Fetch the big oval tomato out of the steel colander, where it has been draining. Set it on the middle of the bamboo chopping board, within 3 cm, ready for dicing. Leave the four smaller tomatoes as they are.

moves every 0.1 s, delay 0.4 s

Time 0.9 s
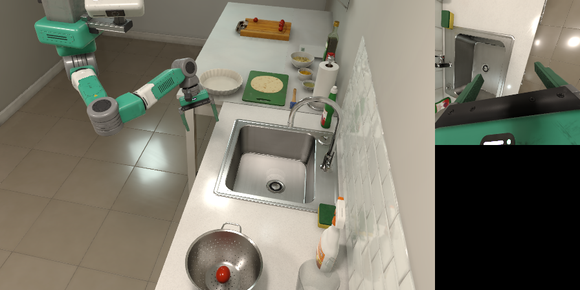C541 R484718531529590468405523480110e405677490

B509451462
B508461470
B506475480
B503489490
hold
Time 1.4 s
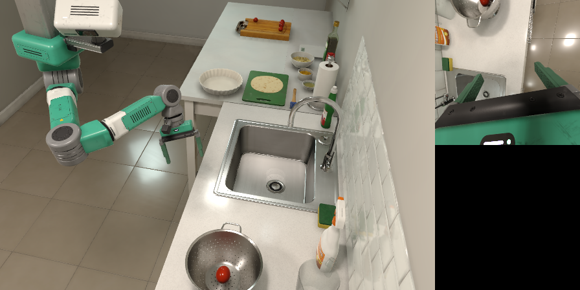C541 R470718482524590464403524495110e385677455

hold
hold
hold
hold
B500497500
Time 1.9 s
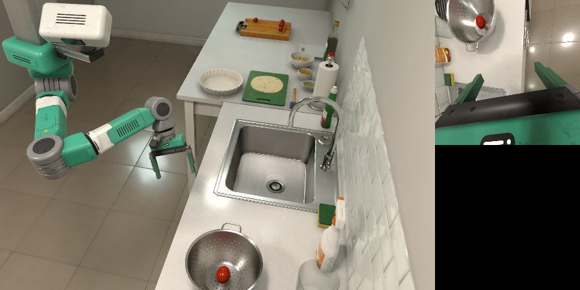C541 R466718471522590463403524499110e380677447

B503488500
B508474500
B511460500
B513450500
B515446500
B514449500
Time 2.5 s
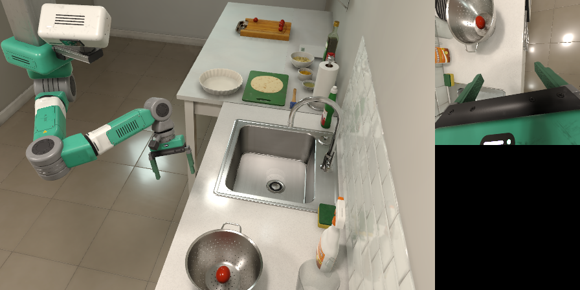C541 R465718466522590463403524499110e379677442

B511457500
B508470500
B505484500
hold
hold
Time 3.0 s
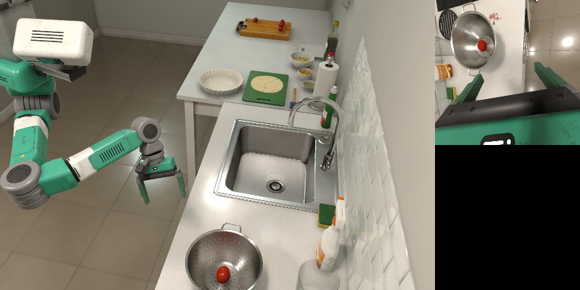C541 R458718439522590463403523499110e373677415

hold
hold
hold
R501500499500500500466
R506501497499498500500
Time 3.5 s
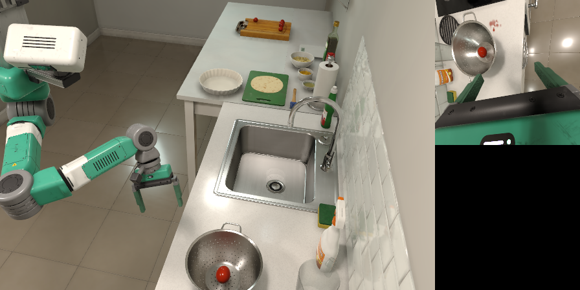C541 R458718435522590463403523499110e372677411

R514503493497495500500
R526506486494491501500
R537509481492488501500
R544512477490485501500
R545515477489484501500
R544518476488485501500
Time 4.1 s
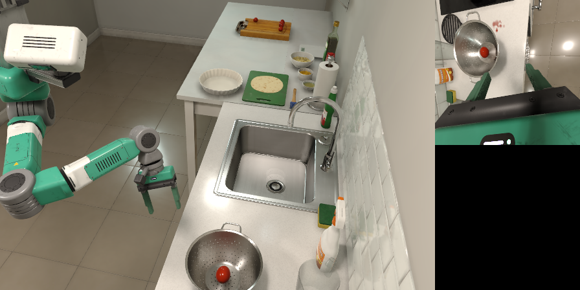C541 R463719432524589461403522491076e375676412

R544520477488485501500
R542524478488485502500
R540528479488485502500
R535532482488486502500
R530532485488487502500
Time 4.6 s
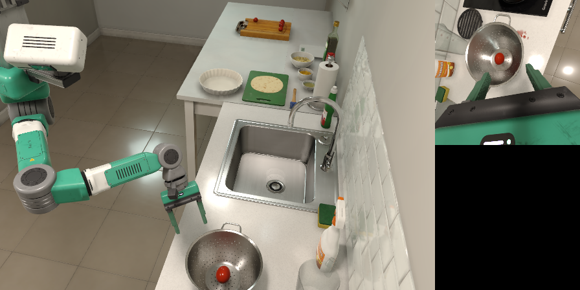C541 R485728420532582452408515464076e386676416

R522527489490490501500
R514518493494493500500
R506510497497496500500
hold
hold
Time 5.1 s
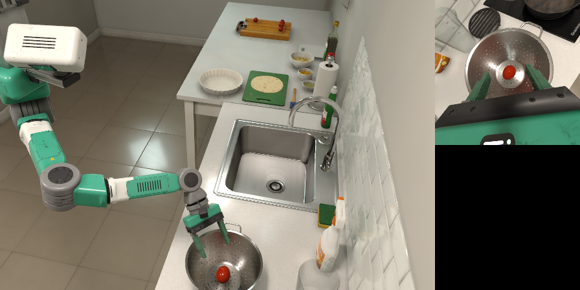C541 R502742411540573445418502442076e396681422

hold
R502506498502500501497
R504515496504500503500
R506528494508500506497
R506539494511500508500
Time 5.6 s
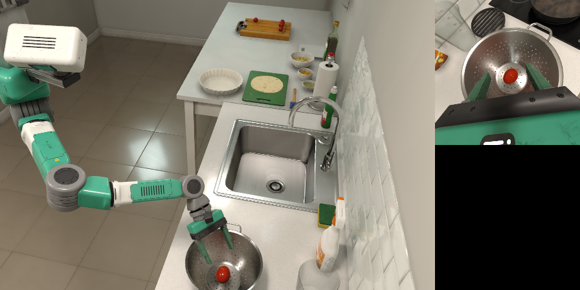C541 R504745411542572445420500440076e397683423

R505544494510500507497
R503542496507500505500
R502535498504500503497
R501526499
R500516500501500500497
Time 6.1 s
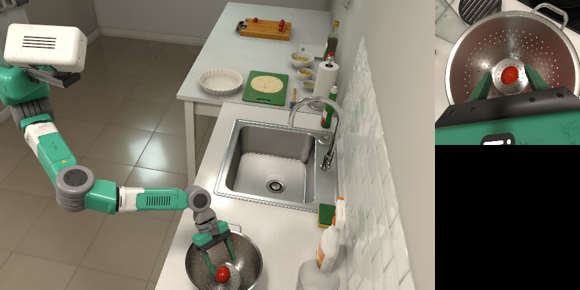C541 R506760408534582455420500440067e403690428

R500509500500500500500
R500504500
hold
hold
R500500500500500500497
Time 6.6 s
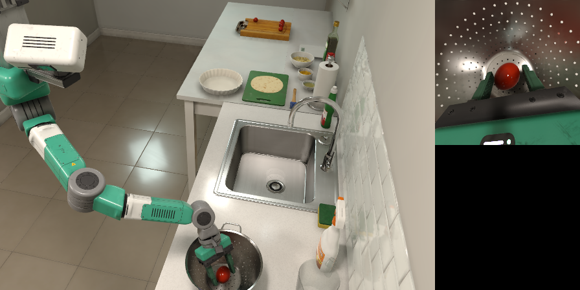C541 R507772407532585458420500440061e405696432

hold
R500500500500500500497
hold
R500500500500500500497
hold
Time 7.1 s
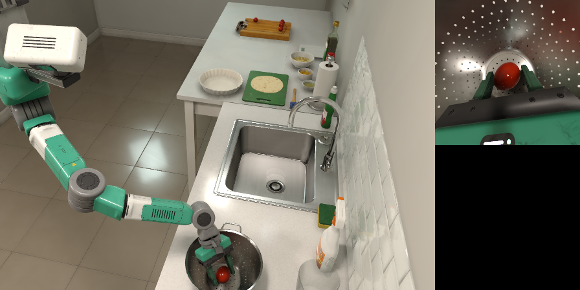C541 R507772407532585458420500440058e405696432

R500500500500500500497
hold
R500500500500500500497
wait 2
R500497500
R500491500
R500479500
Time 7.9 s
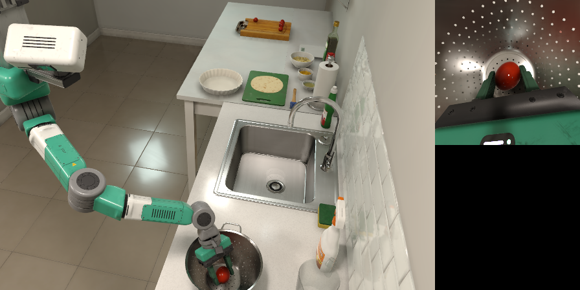C541 R507772407532585458420500440049e405696432

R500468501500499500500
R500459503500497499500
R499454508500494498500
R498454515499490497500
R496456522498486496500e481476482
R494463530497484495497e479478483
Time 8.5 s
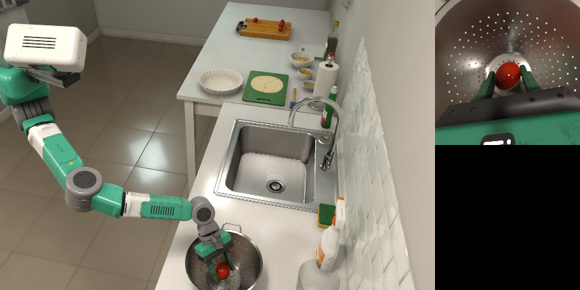C541 R507762408532585458421500439052e403690428

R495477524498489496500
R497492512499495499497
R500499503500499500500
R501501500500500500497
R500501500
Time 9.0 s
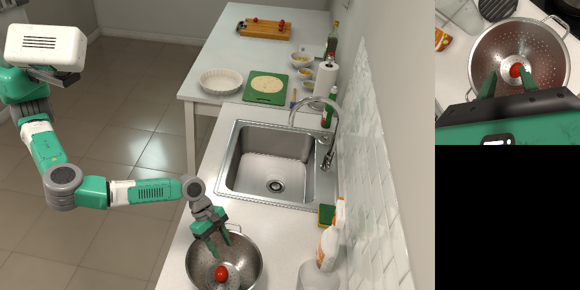C541 R505741418546581463435503424044e394679420

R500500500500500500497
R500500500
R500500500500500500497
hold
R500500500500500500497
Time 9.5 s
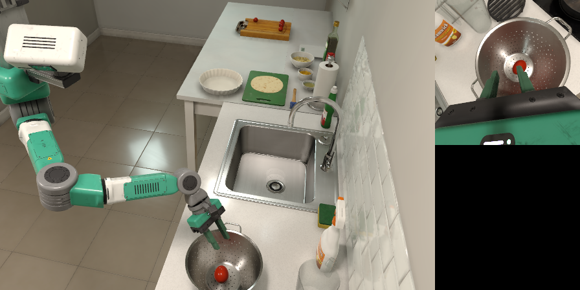C541 R504740419547580464436503423035e394679420

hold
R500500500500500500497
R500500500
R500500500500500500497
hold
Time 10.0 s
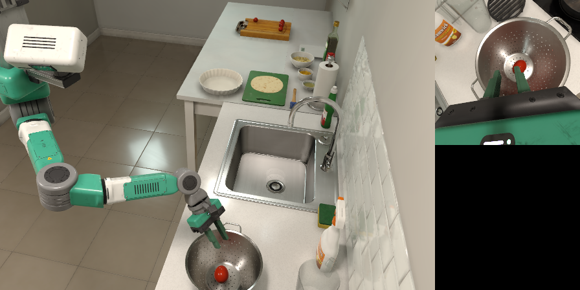C541 R504740419547580464436503423029e394679420

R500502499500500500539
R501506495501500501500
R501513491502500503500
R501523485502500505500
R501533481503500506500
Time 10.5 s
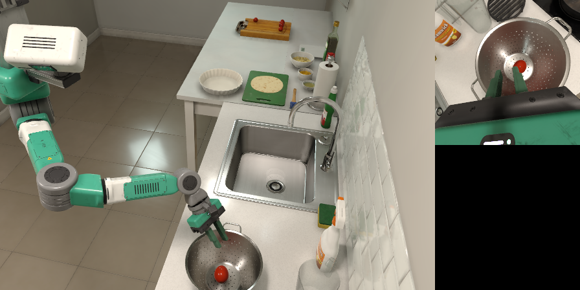C541 R504740419547580464436503423024e394679420

R501540481504501506500
R501542485503501505500
R500541489502500504500
R500536493
R500528496501500501500
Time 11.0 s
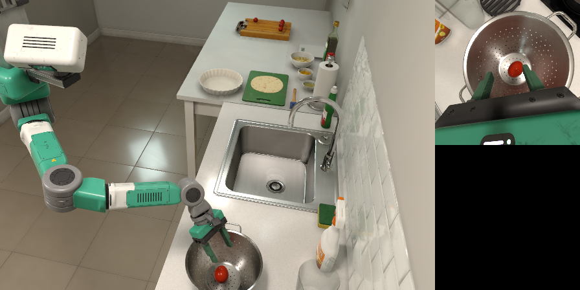C541 R505751412541585467436501423062e397685423

R500521499
R500512500
R499507500
R500503500
hold
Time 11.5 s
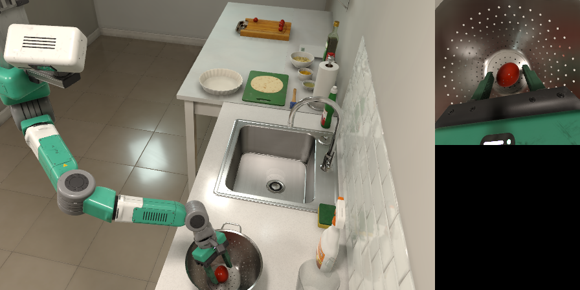C541 R505769408536588470436500423062e401694428

hold
R500500500500500500497
hold
R500500500500500500497
hold
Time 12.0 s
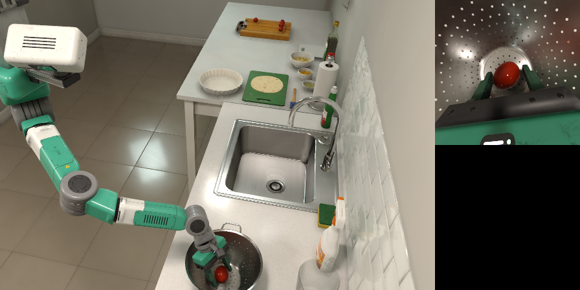C541 R505772408536588470436500423062e401695428

R500499500500500500497
hold
R500500500500500500497
hold
R500500500500500500497
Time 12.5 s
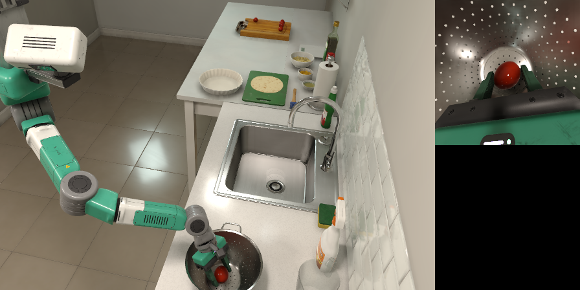C541 R505772408536588470436500423053e401695428

hold
R500499500
R500496500
R500489500
R500476500
R501465501499498499500
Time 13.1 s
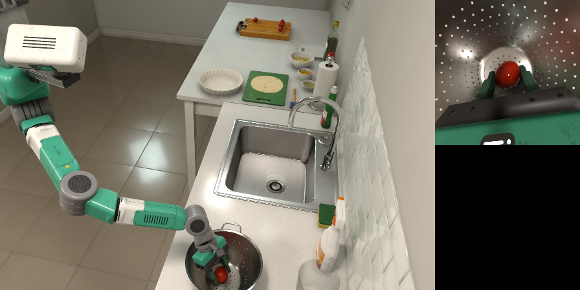C541 R505772408536588470436500423050e401695428

R501457504499495498500
R502454508499492496500
R502455513499489495500
R502459521499486493500
R503464529498484492500
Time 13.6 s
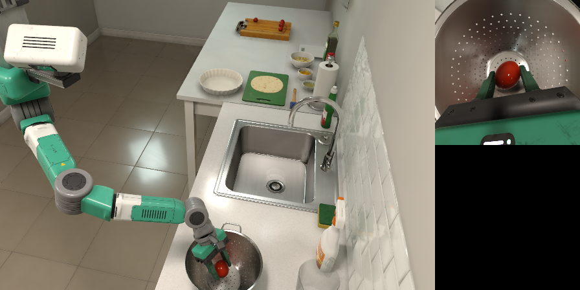C541 R505759409539587470438500421050e398688424

R503470534497484492500
R503476539496485492500
R503480542496485491500
R503486543496486491500
R502490539496487491500e496501498
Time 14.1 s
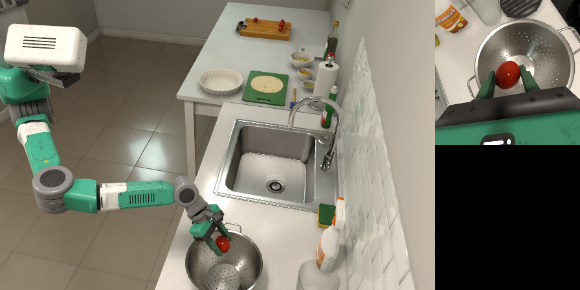C541 R507739420555581478459503409050e390680418

R502494529497491493500
R501497519498494496500
R500499510
hold
R500500500
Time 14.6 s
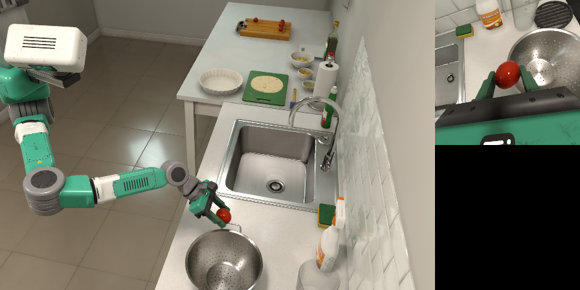C541 R508732439570570486480501402050e387679416

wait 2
B500501500
B499503501
B498507502
B497511502
B496514503
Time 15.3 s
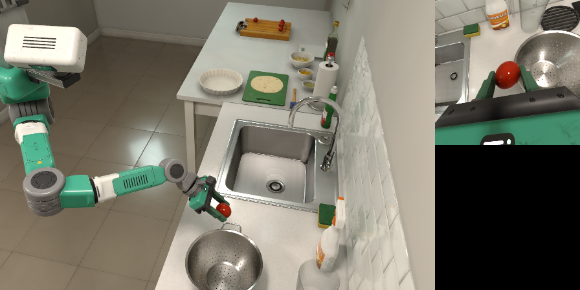C541 R508732442571569488482500402050e387680417

B496516504
B495519504
B494523505
B493526506
B492529507
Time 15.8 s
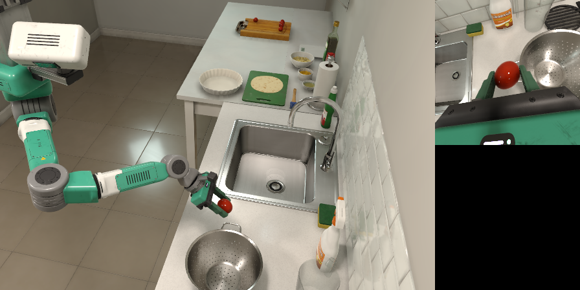C541 R509732449571569488483501401050e389680423

B492532507
B492536508
B491538508
B490541509
B490543509
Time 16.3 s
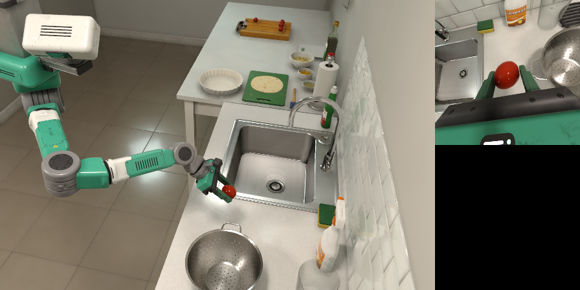C541 R513732466571569490485500401050e394680439

B490546510
B490550511
B490552512
B489555512
B489557512
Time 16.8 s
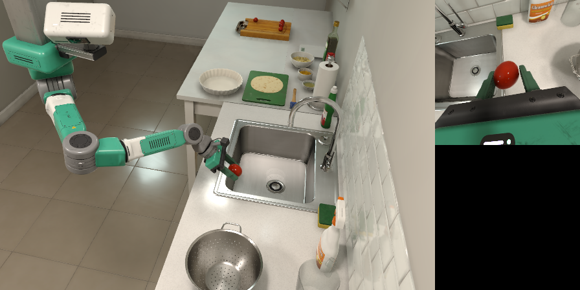C541 R520732494572569492489500401050e402680464

B490559512
B490561513
B490563514
B491565514
B491566514
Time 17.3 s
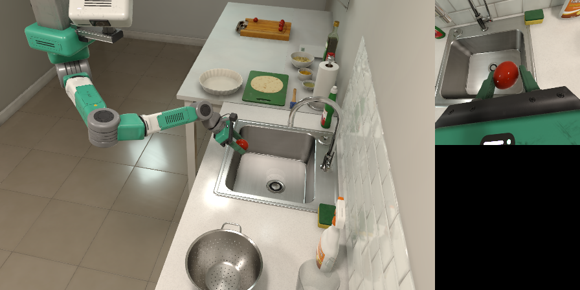C541 R528732531572569496493501400050e412680496

B491568515
B492571515
B493572515
B494572515
B495574516
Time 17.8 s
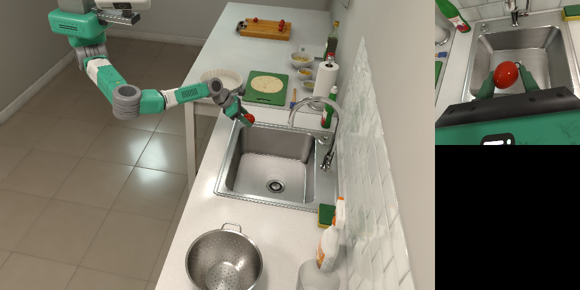C541 R538732575572569499499500400050e424680534

B495574516
B496575516
B497575516
B498575516
B499576516
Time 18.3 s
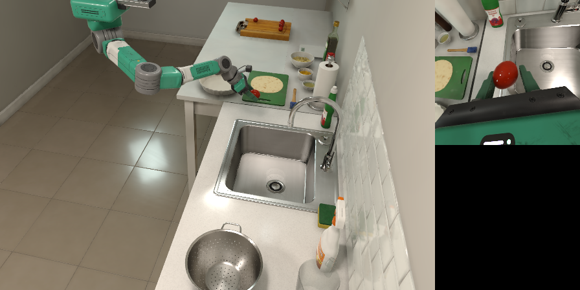C541 R548732624572569504505500400050e437680577

B499575515
B500575515
B502575516
B503575516
B503574516
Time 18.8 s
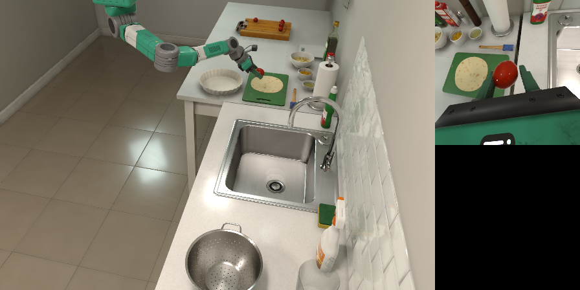C541 R558732675572569508511500401050e450680621

B504573515
B505571515
B506570515
B507568515
B507568514
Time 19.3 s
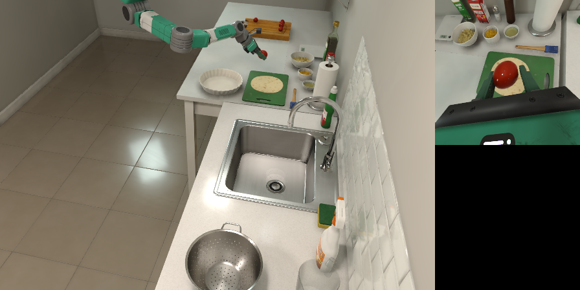C541 R567732725571569512517500401050e462680665

B507566514
B508564514
B509561513
B509559513
B509557512
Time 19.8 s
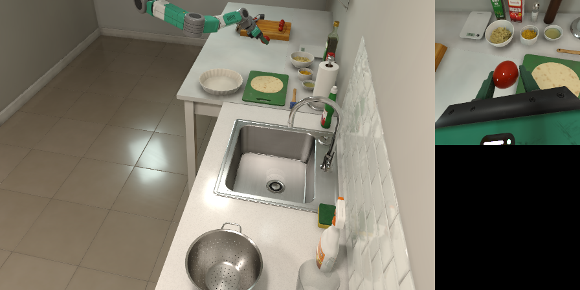C541 R574732772570569516522500402050e474680705

B509555512
B509552511
B509549511
B509546510
B509543510
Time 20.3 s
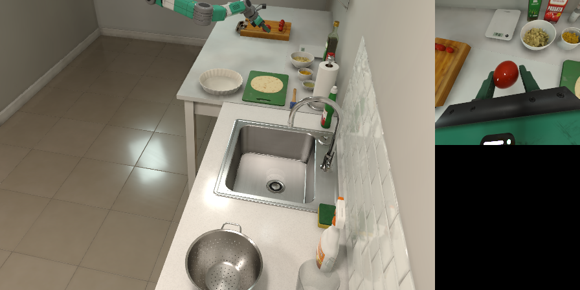C541 R581732813569569520527500404050e484680740

B509541509
B508538508
B508535508
B508532507
B507529506
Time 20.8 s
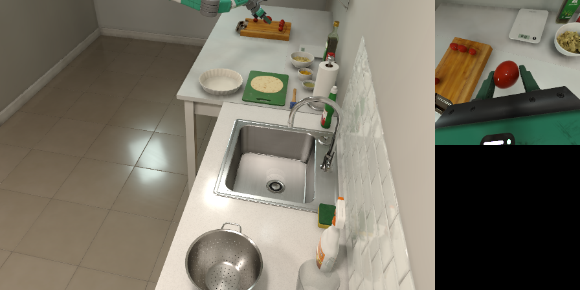C541 R586732845568569522531500405050e491680768

B506526506
B506523506
B505520505
B504516503
B504513502
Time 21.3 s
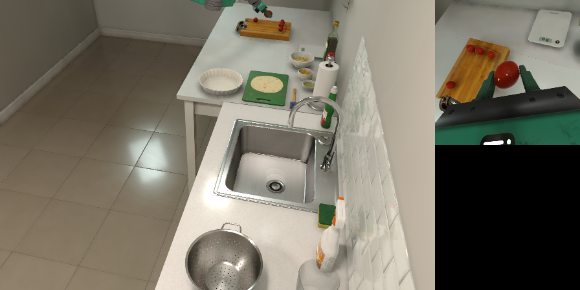C541 R589732867568569524533501406050e497680787

B503510502
B501507502
B501504501
hold
hold
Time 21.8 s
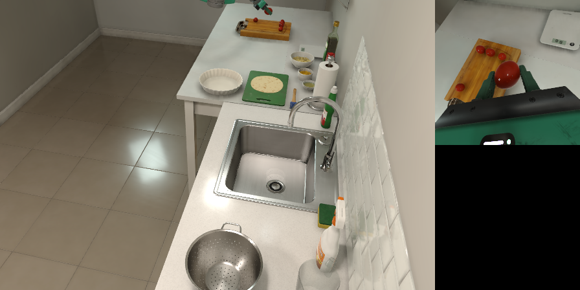C541 R591732879567569525535500406050e499680796

hold
hold
hold
hold
R501502507
